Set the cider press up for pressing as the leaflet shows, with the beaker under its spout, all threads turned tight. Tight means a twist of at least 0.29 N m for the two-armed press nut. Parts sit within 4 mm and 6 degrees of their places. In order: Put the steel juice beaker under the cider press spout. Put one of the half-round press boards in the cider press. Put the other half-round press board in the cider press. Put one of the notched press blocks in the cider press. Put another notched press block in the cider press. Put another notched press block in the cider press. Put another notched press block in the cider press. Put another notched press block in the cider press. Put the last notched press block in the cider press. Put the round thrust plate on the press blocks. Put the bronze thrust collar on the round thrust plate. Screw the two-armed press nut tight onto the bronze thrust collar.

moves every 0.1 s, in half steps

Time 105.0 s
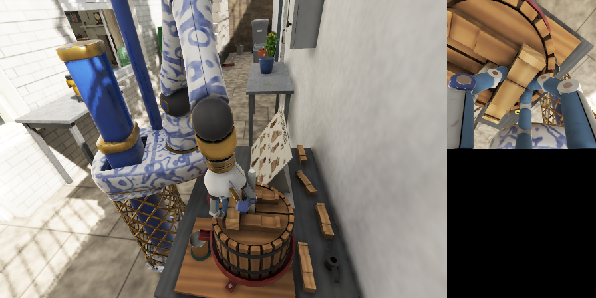C535 R495599330507600501401507515021t500472646i507512641m493512641e476483390

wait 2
Ri498481494m503482494
Rt500519492i495490496m502487496
R500500500t500506498i499496499m501496499
R500498500t500499500i501500500m499500500
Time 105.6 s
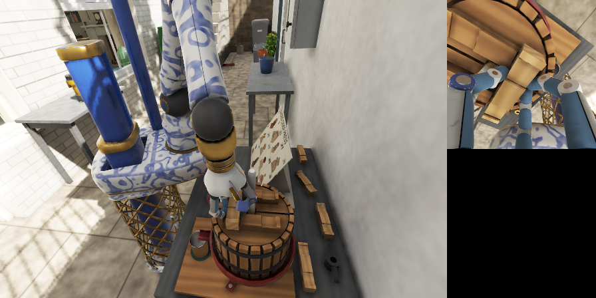C535 R495599330507600501401507515022t500471646i507512641m493512641e476483390

R500496500t500499500i501500500m499501500
R500492500t500499500i502501500m498501500
R500484500t500499500i502501500m498501500
R500472500t500494500i511504502m490504502
